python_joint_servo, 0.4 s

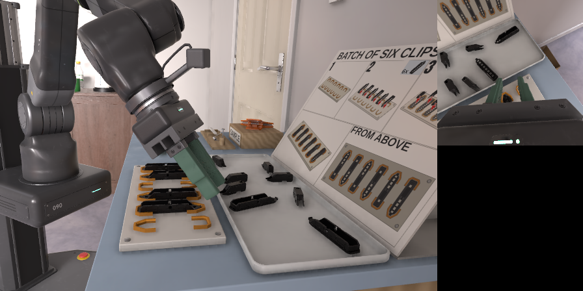R joints 20 39 70 32 42 -53, 687 -201 59, 60 16 -79, 26 -97 0, 31. Torso joints 289. Camera 867 -558 214, -42 87 -24, 89 44 4
arm.servo_j([0.344, 0.682, 1.229, 0.550, 0.736, -0.923])
arm.gripper.move(0.031)
torso.move(0.289)

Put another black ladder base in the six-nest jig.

arm.servo_j([0.153, 0.762, 1.193, -0.065, 0.520, 0.097])
